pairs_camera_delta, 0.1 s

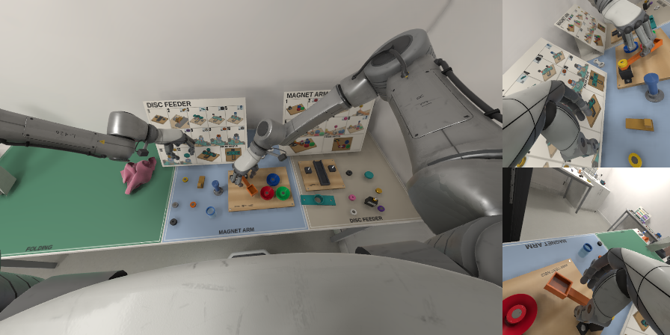R -21 49 693, -1 54 84, -85 44 -29, 39, tips 14 23 134, 25 78 136, 7 79 135, -11 44 71. L -282 -55 703, 0 54 84, -81 49 -31, 41, tips 14 -22 134, 25 -79 136, 7 -80 135, -11 -43 71. Base. Head -5 57. Camera 694, 0 -54 -84

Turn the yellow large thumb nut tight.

R: position x=+4 y=+5 z=+13 rotation rx=-0.2 ry=+0.0 rz=-0.2 grip=+1 thumb thumb_x=+0 thumb_y=+0 thumb_z=+0 index index_x=+0 index_y=+0 index_z=+0 middle middle_x=+0 middle_y=-1 middle_z=+0 ring ring_x=+0 ring_y=+0 ring_z=-1 | L: position x=+0 y=+0 z=+1 grip=-1 thumb thumb_x=+0 thumb_y=+0 thumb_z=+0 index index_x=+0 index_y=+0 index_z=+0 ring ring_x=+0 ring_y=+0 ring_z=+0 | base forward=+0 left=+0 turn_left=+0.0
